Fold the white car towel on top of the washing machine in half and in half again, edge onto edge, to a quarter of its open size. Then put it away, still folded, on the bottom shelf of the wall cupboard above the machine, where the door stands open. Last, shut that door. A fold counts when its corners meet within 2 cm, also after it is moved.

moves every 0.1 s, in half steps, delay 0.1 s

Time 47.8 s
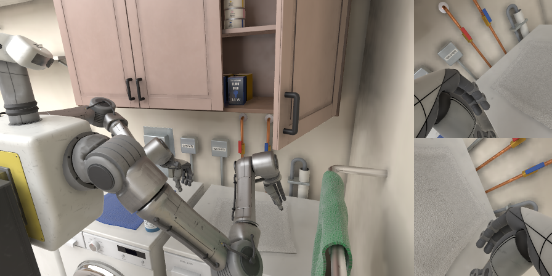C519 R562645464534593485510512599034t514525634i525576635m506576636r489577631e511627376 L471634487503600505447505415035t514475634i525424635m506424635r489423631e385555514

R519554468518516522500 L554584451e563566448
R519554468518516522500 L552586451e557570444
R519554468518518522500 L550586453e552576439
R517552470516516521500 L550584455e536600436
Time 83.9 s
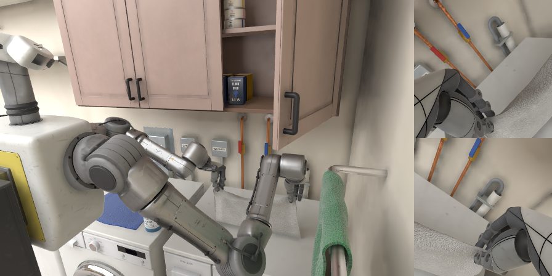C519 R575641468502600506544494589002t519550633i525569635m506567634r489564631e514626379 L506641498504600505439507421002t517460635i527444636m507440635r489448632e403573498

Rt502522489 Lt503472488
R498504500t502522489 L496506500t503472488
R498522500t502522489 L496522502t503472488
R498538500t502522489 L498540502t503472488
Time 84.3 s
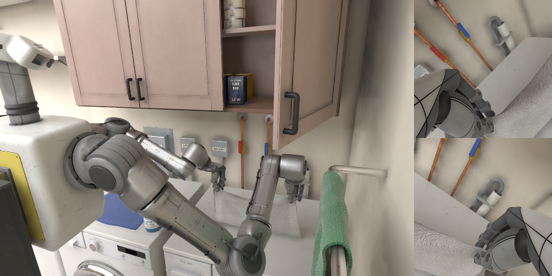C519 R575642468502600506544494589002t519550633i525569635m506567634r489564631e513626379 L506642498504600505439507421002t517460635i527444636m507440635r489448632e403573498

R500546500t502522489 L498548502t503472488
R498548498t502522489 L496550498t503472488
R493548489t502522489 L491550491t503472488e506530483
R488548477t502522489 L486548479t503472488
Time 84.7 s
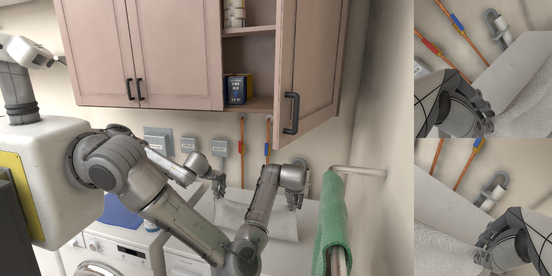C519 R576652468502600505544494589002t519550633i525569635m506567634r489564631e511628379 L506652498503600505439506421002t517460635i527444636m507440635r489448632e403579496

R483546466t502522489 L483546468t503472488
R480544460t502522489 L480546460t503472488
R480542456t502522489 L480544456t503472488
R479544454t502522489 L477544454t503472488
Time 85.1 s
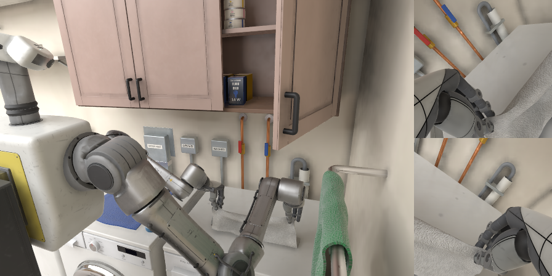C519 R573662461503600506544494589002t519550633i525569635m506567634r489564631e506632373 L503662492504600505439507421002t517460635i527444636m507440635r489448632e402586493

R477546452t502522489 L477546452t503472488e504530480
R477546452t502522489 L477548450t503472488e504528478
R477546450t502522489 L477548450t503472488e502536476
R477544452t502522489 L477544454t503472488e491552473
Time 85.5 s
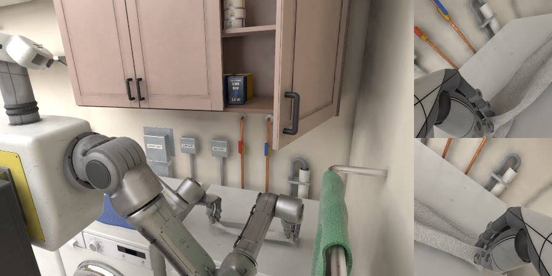C519 R569672452503600506544494589002t519550633i525569635m506567634r489564631e499636364 L499672482504600506439507421002t517460635i527444636m507440635r489448632e402592490

R480540458t502522489 L480540458t503472488e489556471
R483530468t502522489 L483530468t503472488
R490514483t502522489 L488516483t503472488
Rt502522489 Lt503472488
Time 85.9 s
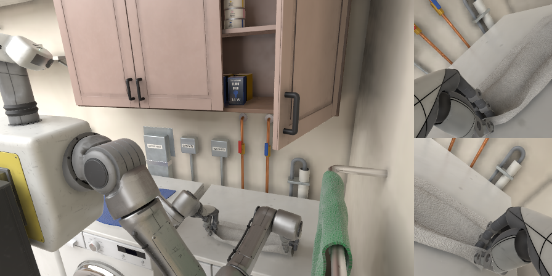C519 R565680444503600506544494589002t519550633i525569635m506567634r489564631e493638357 L495680475504600505439507421002t517460635i527444636m507440635r489448632e400602485

Rt502522489 L498498500t503472488
R498498498t502522489 Lt503472488
Rt502522489 Lt503472488
Rt502522489 Lt503472488
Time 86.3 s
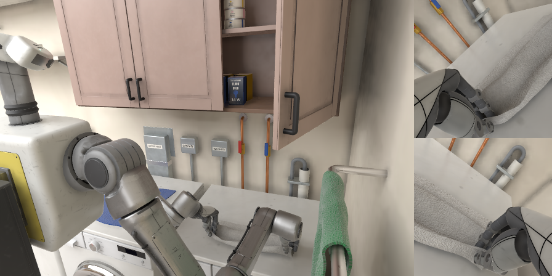C519 R565680444502600506544494589002t519550633i525569635m506567634r489564631e493638356 L495680475504600505439507421002t517460635i527444636m507440635r489448632e400602485

Rt502522489 L498496498t503472488
R498498498t502522489 L498496498t503472488
Rt502522489 Lt503472488
Rt502522489 Lt503472488
R496496498t502522489 Lt503472488
R496496496t502522489 Lt503472488
R493496491t502522489 L493498489t503472488
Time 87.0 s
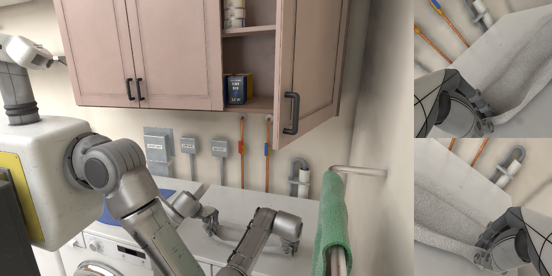C519 R565680444502600506544494589002t519550633i525569635m506567634r489564631e493638356 L496680474504600505439507421002t517460635i527444636m507440635r489448632e400602485

R490494481t502522489 L488498479t503472488
R488492475t502522489 L485498471t503472488
R485492473502500498500t502522489e484502483 L485496473t503472488
R490494483t502522489 L490498481t503472488
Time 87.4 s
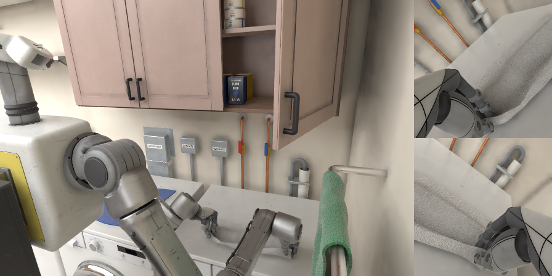C519 R564679440503600506544494589002t519550633i525569635m506567634r489564631e491638353 L494680471504600505439507421002t517460635i527444636m507440635r489448632e399603485

R493498493t502522489 Lt503472488
Rt502522489 L498500498t503472488
Rt502522489 Lt503472488
Rt502522489 Lt503472488
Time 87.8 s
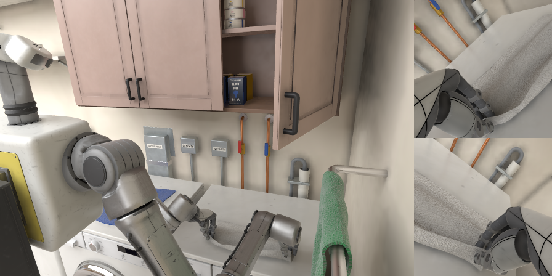C519 R563679438503600506544493589002t519550633i525569635m506567634r489564631e489638352 L493680469504600505439507421002t517460635i527444636m507440635r489448632e399604484

Rt502522489 Lt503472488
R500490504t502522489 L498490504t503472488
R506474518500502500500t502522489 L506474520t503472488
R511456531t502522489 L511458535500502500500t503472488
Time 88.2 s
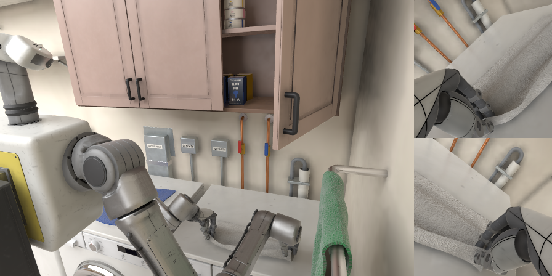C519 R563678439503600506545493589002t519550633i525569635m506567634r489564631e490638352 L493679469504600505439507421002t517460635i527444636m507440635r489448632e399603485

R514446543500502500500t502522489 L517446547t503472488e506460525
R517438547500502500500t502522489 L519440550500504500500t503472488e507454527
R519436546500504500500t502522489 L521436550500504500500t503472488e506454525
R519436546t502522489 L519438552t503472488e506460522
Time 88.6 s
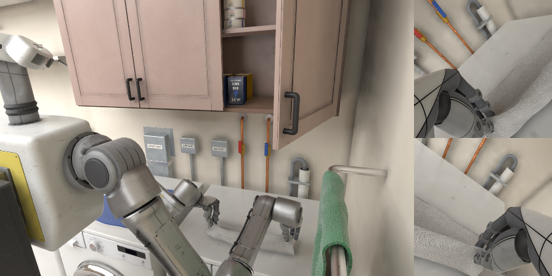C519 R567668448503600506546493588002t519550633i525569635m506567634r489564631e496636358 L497668479504600505438506422002t517460635i527444636m507440635r489448632e400596490

R517438547500504500500t502522489 L519438550500502500500t503472488e506458520
R516438545t502522489 L519438552500504500500t503472488e506450522
R516438545t502522489 L519438552t503472488e514432521
R516444543500502498500t502522489 L519444550502504498500t503472488e514438517
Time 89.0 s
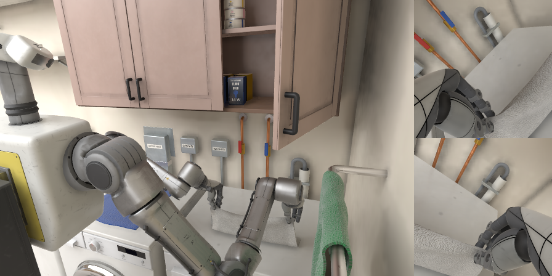C519 R571655457503600506548493587002t519550633i525569635m506567634r489564631e503633367 L502656490503600505436506424002t517460635i527444636m507440635r489448632e400587495

R514458537500504498500t502522489 L519458546t503472488e511460507
R511472531500504500500t502522489 L514474541500504500500t503472488
R509482529500504500500t502522489 L514484537500504500500t503472488
R506490524t502522489 L511490531t503472488
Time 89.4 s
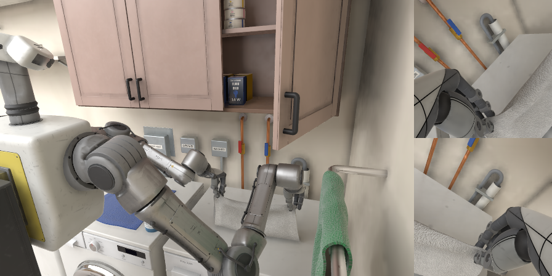C519 R574648465503600505550494586002t519550633i525569635m506567634r489564631e509630376 L506649499504600505434506425002t517460635i527444636m507440635r489448632e402578498

R501494514502502498500t502522489 L504494518t503472488
Rt502522489 L498496504t503472488
Rt502522489 Lt503472488
R498496496500500500500t502522489 Lt503472488
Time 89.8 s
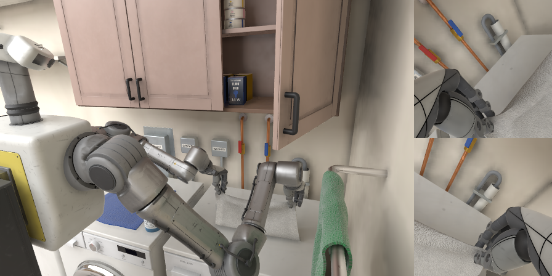C519 R575648468504600506551493586002t519550633i526569635m506567634r489564631e510629379 L508648503504600505434507425002t517460635i527444636m507440635r489448632e402577497

Rt502522489 L496498498500502500500t503472488
Rt502522489 Lt503472488
Rt502522489 Lt503472488
Rt502522489 Lt503472488
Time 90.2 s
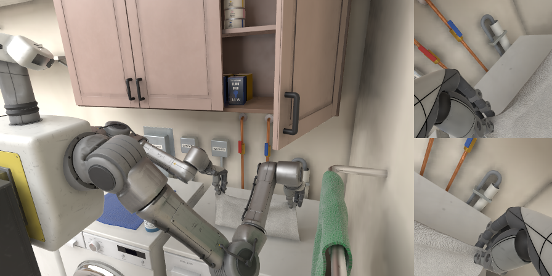C519 R575648468504600506551493586002t519550633i526569635m506567634r489564631e510629379 L507648503504600505433506426002t517460635i527444636m507440635r489448632e402577498

Rt502522489 Lt503472488
Rt502522489 Lt503472488
R496506496t502522489 L495506494t503472488
R493522491t502522489 L493522489t503472488
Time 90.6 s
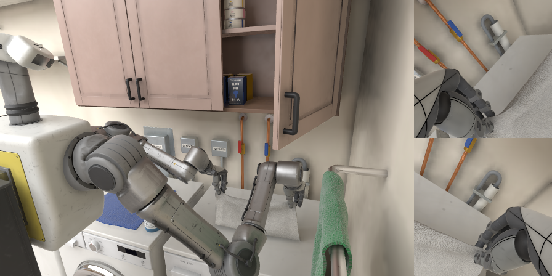C519 R575648468504600506551493586002t519550633i526569635m506567634r489564631e510629379 L507648503504600505433507426002t517460635i527444636m507440635r489448632e402577498

R488534481t502522489 L488536479t503472488
R485536469t502522489 L485538467500498500500t503472488e503526486
R482536462t502522489 L480536460t503472488e503524488
R480536456t502522489 L478534456t503472488e503526488
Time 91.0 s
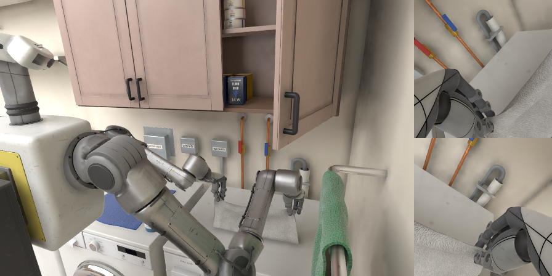C519 R573655463504600506551493586002t519550633i526569635m506567634r489564631e507632375 L506656498504600505434506425002t517460635i527444636m507440635r489448631e402581496

R478536456500498500500t502522489 L477536454t503472488e499528488
R480536458t502522489 L477536454t503472488e501528486
R480538458t502522489 L480538456t503472488e500530484
R480540458t502522489 L480540456t503472488e500532482
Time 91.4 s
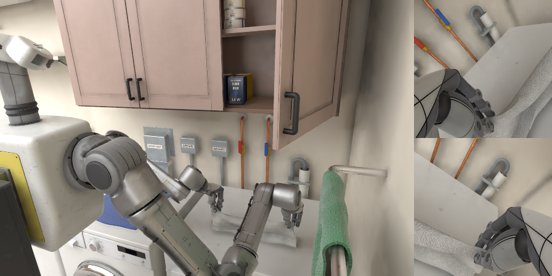C519 R570663455504600506550493586002t519550633i526569635m506567634r489564631e501635367 L502663489504600505434507425002t517460635i527444636m507440635r489448631e401586494

R480540460t502522489 L480540458500498500500t503472488e502532480
R482538462t502522489 L480538460t503472488e502530480
R485536465500498500500t502522489 L482538464t503472488e498536478
R485536469t502522489 L483536466t503472488e492548475
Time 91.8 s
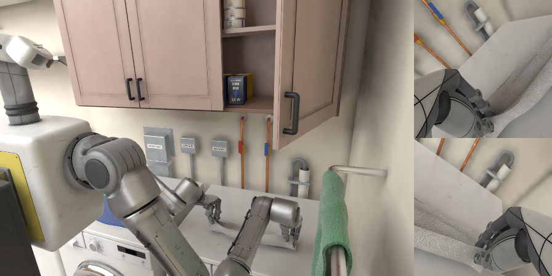C519 R566671447504600506550493586002t519550633i526569635m506567634r489564631e495638360 L498672481504600505435507425002t517460635i527444636m507440635r489448631e401593491

R487534471t502522489 L485534469t503472488e490548475
R488530475t502522489 L485530473t503472488
R490522481t502522489 L488522481t503472488
R493510491t502522489 L493510489t503472488
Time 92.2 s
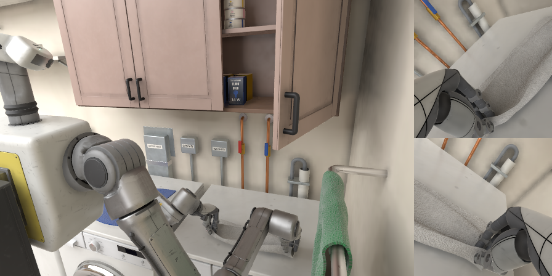C519 R564678441504600506550493586002t519550633i526569635m506567634r489564631e490639355 L496679475504600505435506425002t517460635i527444636m507440635r489448631e399601487

Rt502522489 Lt503472488
Rt502522489 Lt503472488
Rt502522489 Lt503472488
Rt502522489 Lt503472488
Rt502522489 Lt503472488
R498496500t502522489 Lt503472488
Rt502522489 Lt503472488
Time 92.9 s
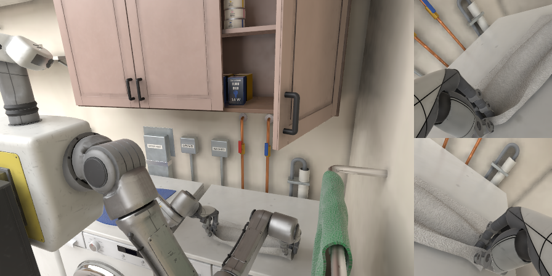C519 R564679441504600506550493586002t519550633i526569635m506567634r489564631e489639354 L495680474504600505435506425002t517460635i527444636m507440635r489448631e399602486

Rt502522489 Lt503472488
Rt502522489 Lt503472488
Rt502522489 Lt503472488
Rt502521490m500495498 L496498498500498500500t503473489
R496496496t500509495i498494497m500501499r500505501 Lt501485494i497505498m499500499r500491501
Rt496484501i499507500m501511501r500515501 L495498494t498507499i500486501m500485501r500478502
R495498494t495470501i500517500m501518501r500521500 L495498492t496523499i499475500m500476500r500466501
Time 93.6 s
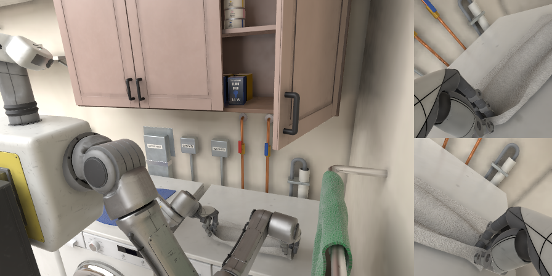C519 R564679441504600506550493586002t518550633i525569635m506567634r489565631e489639354 L495680474503600505435506424002t517460635i527444636m507440635r489447632e399603486

R495498492t494464501i500519501m500518501 L495498492t495528500i499475499m500479500r500476499
R495496490t496476500i500512500m500511500r500510499 L495498492i498479498m500485499r500488498
R493496491t498490499i500504500m500504500 L493496491t499508500i499490499m500494500r500494498
R493494489 L493492489m500497500
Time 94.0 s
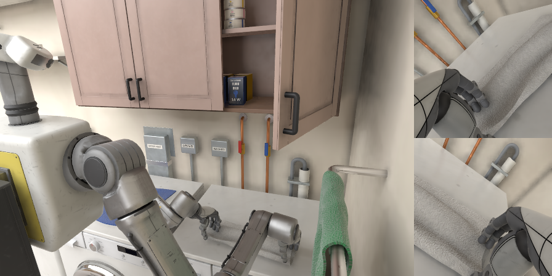C519 R564679440504600506550493586054t513517634i525587635m506587635r489586631e489639353 L495680473504600505435506424051t513484634i525417635m507416635r489416632e399603486

R493488491m500499500 L493488491r500497500
R493468495 L495470492i500501500
R490448501500498500500 L497450492500502500500i500501500
R485436511500494500500e520488502 L499436492500506500500e506464522
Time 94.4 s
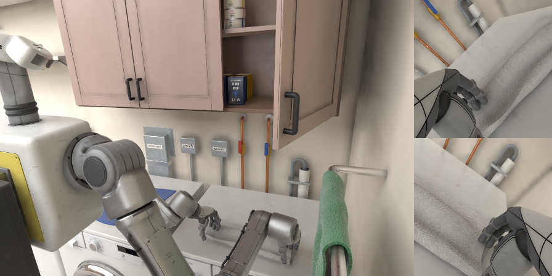C519 R563676438504600506550493586056t513515634i525587635m507587635r489587631e489639351 L494677471504600505435506424056t513485634i525413635m507413635r489413631e398602487

R478436522500488500500e527486507 L499438494500512500500e504460526
R473452537498476500500e535484513 L500458496500520500500e498466524
R467476549498466500500 L502482496498530502500
R463490556500462500500 L504496498498534502500
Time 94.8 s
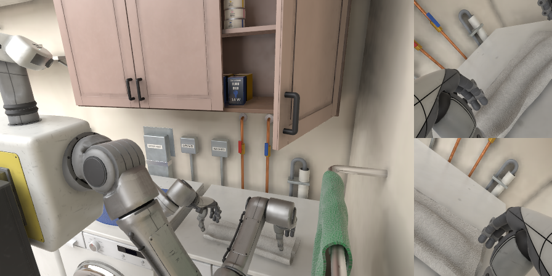C519 R559665442504600506542493591056t513515634i525587635m507587635r489587631e493636351 L494666470504600505429506430056t513485634i525413635m507413635r489413631e398595492

R463492558500462502500 L502500498498536500500
R463490558500462500500 L500498496500536500500
R461492556500460500500 L500498496500536500500e496476518
R461492556500460500500 L502498498498534502500
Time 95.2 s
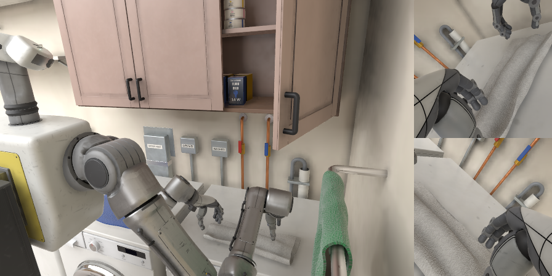C519 R552663454502600506516494599056t513515634i525587635m507587635r489587631e501632356 L495666469504600504414505449056t513485634i525414635m507413635r489413631e396592496

R463490556500462500500 L502498500498534502500
R463492556500462502500 L502498498498536500500
R461494556500462502500 L502498496498536500500
R459494552500462500500 L502498498498532500500
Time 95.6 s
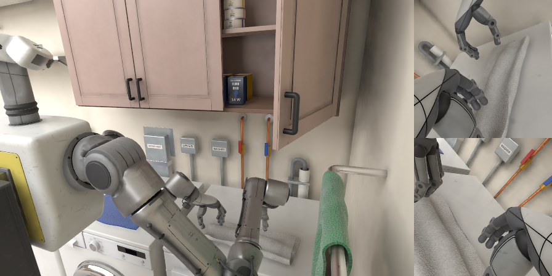C519 R545662466500600505488495599056t513515634i525587635m507587635r489587631e508629363 L496666469503600502404504472056t513485634i525414635m507413635r489413631e395587500

R456496546500462500500 L502498498500530500500
R453500539498462500500e515490551 L500500498500526500500
R451504535498462500500 L500500496500524502500
R449506533500462500500 L500500496498524502500
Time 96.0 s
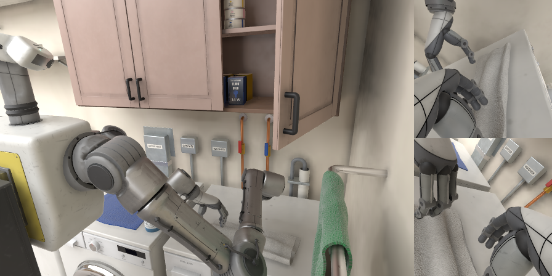C519 R536662476499600504462496592056t513515634i525587635m507587635r489587631e513626373 L497666469503600501400503494056t513485634i525414635m507413635r489413631e395582501

R449506531500460500500 L502500496498524500500e520468496
R449506531500460500500 L502500498500522500500
R449508531498462500500 L502502498500522500500
R449508531498462500500 L500502496498524502500
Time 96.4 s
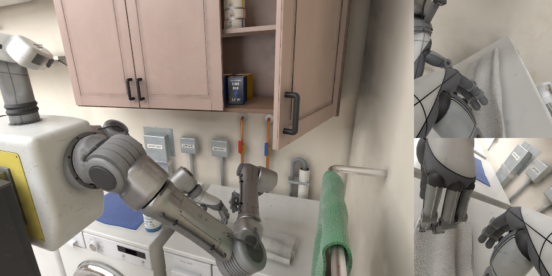C519 R526664483498600503438496578056t513515634i525587635m507587635r489587631e515624382 L498667468502600500401502511056t513485634i525414635m507413635r489413631e398576501

R449506531500462500500 L500500498498524502500
R449506529500462500500 L500500498500522500500
R453506529500466500500 L500500496500520500500
R462504524500472500500 L498500496500518500500
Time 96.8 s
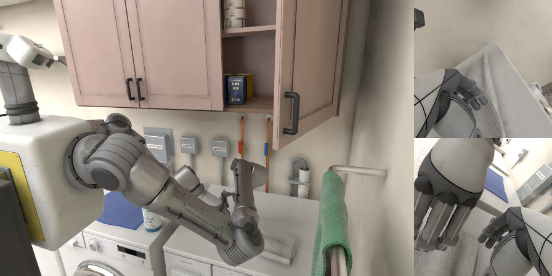C519 R516666489498600502419497559056t513515634i525587635m507587635r489587631e515623393 L499668468502600500404502527056t513485634i525414635m507413635r489413631e403570499

R471502517498480500500 L498498498500512500500e524476482
R483500508500490500500 L498498498500506500500
R492498501500496500500
hold
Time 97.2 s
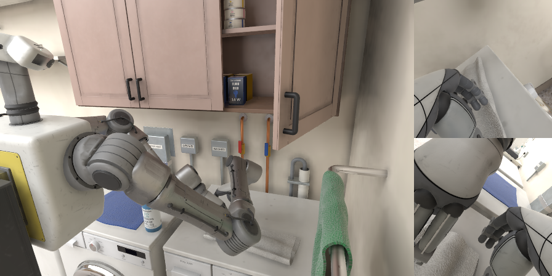C519 R510668493498600501411497546056t513515634i525587635m507587635r489587631e515622400 L499668468501600499407502536056t513485634i525414635m507413635r489413631e407565496

hold
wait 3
R496500498
hold
hold
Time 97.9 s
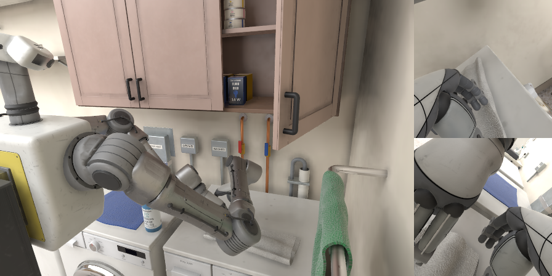C519 R510668493497600501411497545056t513515634i525587635m507587635r489587631e515622400 L499668467501600499407502536056t513485634i525414635m507413635r489413631e407565496

R498496500
hold
R496508500 L496504502e504508496
R494530501500498500500 L499514512500498500500e503518494
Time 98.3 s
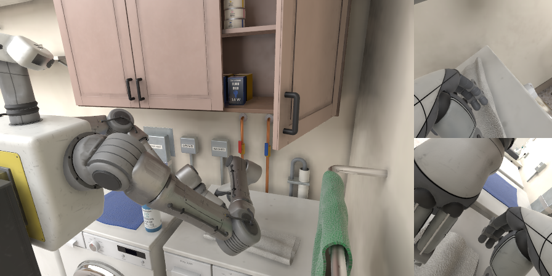C519 R510668493497600501411497545056t513515634i525587635m507587635r489587631e515622400 L499668467501600499407502536056t513485634i525414635m507413635r489413631e407565496

R494548503 L502522518e505522489
R494554503500498500500 L502528520500496500500
R494550503 L501532514
R496542498 L496536504e505536485
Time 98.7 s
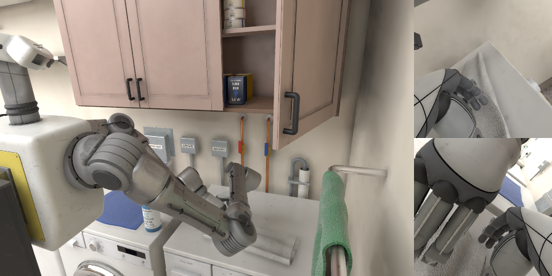C519 R509678494497600501410497544056t513515634i525587635m507587635r489587631e512624401 L500673471501600499406501534056t513485634i525414635m507413635r489413631e407569495

R498530498 L493534495e495546490
R498518498 L491532487e491550493
L488524483e489546495
R496502498 L488520477e484544498
